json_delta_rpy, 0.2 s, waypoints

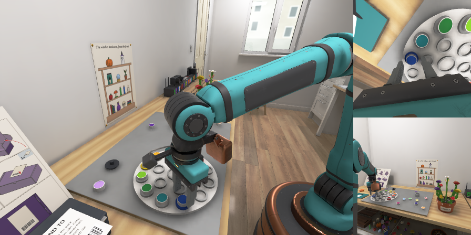R 550 545 57, 0 0 -100, 91 -41 0, 46. Camera 414 820 417, 46 -78 -42, -86 -52 2

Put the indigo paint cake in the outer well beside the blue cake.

{"arm": {"position": {"x": 10.2, "y": -44.6, "z": 12.3}}}
